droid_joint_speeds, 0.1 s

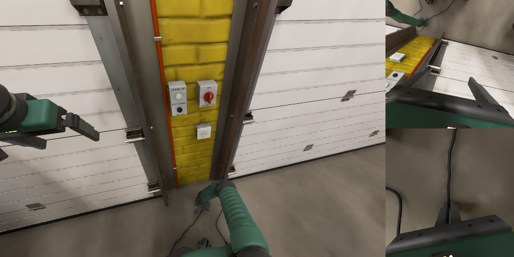R joints 30 110 22 59 97 -22 -87, 455 -317 16, 6 -8 -99, 78 62 0, 7. L joints 2 -1 13 66 3 85 -4, 479 109 942, 48 -13 -87, 26 97 0, 110. Torso joints 197. Base. Head -29 40. Camera 107 -42 1194, 67 -37 -65, -48 -88 0

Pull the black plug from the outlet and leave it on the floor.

[0.00, 0.00, 0.00, 0.00, 0.00, 0.00, 0.00, 1.00, 0.00, 0.00, 0.00, 0.00, 0.00, 0.00, 0.00, 0.00, 0.000, 0.000, 0.000, 0.00, 0.00, 0.00]
